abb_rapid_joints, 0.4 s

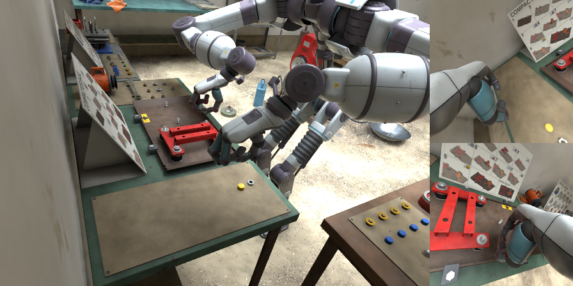R joints 89 31 -91 131 31 -115 120, 522 -21 71, 1 0 -100, 88 -48 1, 5, tips 24 38 133, 27 74 135, 9 55 81. L joints 108 83 -92 119 61 -52 42, 649 417 176, 0 0 -100, -100 8 0, 16, tips 24 -33 133, 26 -84 135, 9 -54 93. Torso joints 454. Base. Camera 979 856 608, -42 -70 -57, -89 44 12
T_ROB_R: MoveAbsJ [89.1,30.6,-91.3,131.0,31.1,-115.5,120.1], vmax, fine, tool0;
T_ROB_R: g_MoveTo 5.5;
T_ROB_R: Set_thumb [23.8,38.5,132.8];
T_ROB_R: Set_index [26.7,73.7,135.0];
T_ROB_R: Set_middle [8.7,55.0,81.0];
T_ROB_L: MoveAbsJ [108.0,82.8,-91.6,119.2,60.8,-52.0,41.6], vmax, fine, tool0;
T_ROB_L: g_MoveTo 16.1;
T_ROB_L: Set_thumb [24.1,-32.6,132.9];
T_ROB_L: Set_index [25.9,-84.0,135.1];
T_ROB_L: Set_middle [8.5,-54.1,92.7];
Set_torso [454.1];
Set_base [0.0,0.0,0.0];

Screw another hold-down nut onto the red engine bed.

T_ROB_R: MoveAbsJ [91.9,27.4,-94.4,129.1,33.8,-114.1,123.4], vmax, fine, tool0;
T_ROB_R: g_MoveTo 0.0;
T_ROB_R: Set_thumb [24.1,41.4,131.7];
T_ROB_R: Set_index [26.7,71.2,133.7];
T_ROB_R: Set_middle [8.7,55.0,80.9];
T_ROB_L: MoveAbsJ [108.1,82.9,-91.6,119.2,60.9,-51.9,41.6], vmax, fine, tool0;
T_ROB_L: g_MoveTo 15.7;
T_ROB_L: Set_thumb [24.1,-32.4,132.9];
T_ROB_L: Set_index [26.0,-84.0,135.0];
T_ROB_L: Set_middle [8.5,-53.9,92.2];
Set_base [0.1,0.0,0.0];
